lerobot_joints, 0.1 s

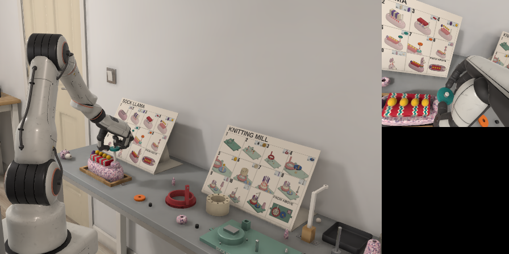R joints -23 22 105 -64 42 100, 696 170 959, 17 18 -97, 73 -69 0, 23, tips 24 34 155, 24 96 157, 9 62 96, -14 59 85, -30 58 77. Torso joints 520. Base. Camera -669 -732 1552, 89 36 -29, 39 -92 3
{"j1.pos": -22.6, "j2.pos": 22.0, "j3.pos": 105.3, "j4.pos": -64.0, "j5.pos": 41.7, "j6.pos": 99.8, "grip.pos": 17, "thumb_x.pos": 23.9, "thumb_y.pos": 34.4, "thumb_z.pos": 154.6, "index_x.pos": 23.8, "index_y.pos": 95.9, "index_z.pos": 156.7, "middle_x.pos": 9.1, "middle_y.pos": 62.3, "middle_z.pos": 96.2, "ring_x.pos": -14.1, "ring_y.pos": 58.8, "ring_z.pos": 84.7, "little_x.pos": -30.4, "little_y.pos": 57.7, "little_z.pos": 76.8, "t1.pos": 520.4, "forward.pos": 0.0, "left.pos": 0.0, "turn_left.pos": 0.0}

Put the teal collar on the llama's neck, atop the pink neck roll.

{"j1.pos": -22.6, "j2.pos": 23.9, "j3.pos": 106.2, "j4.pos": -66.9, "j5.pos": 39.8, "j6.pos": 104.4, "grip.pos": 15, "thumb_x.pos": 24.3, "thumb_y.pos": 36.8, "thumb_z.pos": 153.9, "index_x.pos": 23.8, "index_y.pos": 93.6, "index_z.pos": 155.8, "middle_x.pos": 9.1, "middle_y.pos": 62.3, "middle_z.pos": 96.3, "ring_x.pos": -14.3, "ring_y.pos": 58.8, "ring_z.pos": 84.7, "little_x.pos": -29.4, "little_y.pos": 57.6, "little_z.pos": 76.3, "t1.pos": 520.4, "forward.pos": 0.0, "left.pos": 0.0, "turn_left.pos": 0.0}
